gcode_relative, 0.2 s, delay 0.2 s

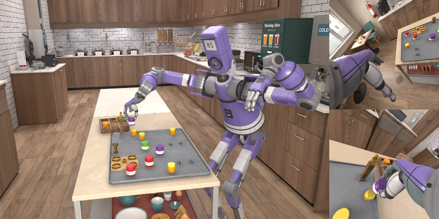R 553 -358 115, -1 1 -100, 44 -90 -1, 33, tips 15 22 124, 24 70 126, 6 70 126, -11 43 56. L 388 392 300, 0 0 -100, -100 0 0, 96, tips 15 12 123, 21 -106 124, 4 -106 125, -13 -107 122. Base. Camera 1498 1055 632, -63 -73 -27, -75 66 -2

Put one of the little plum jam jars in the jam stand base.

T1 G91 G1 X11.9 Y-43.4 Z2.3 A0.3 B0.3 C-3.7 S18.4
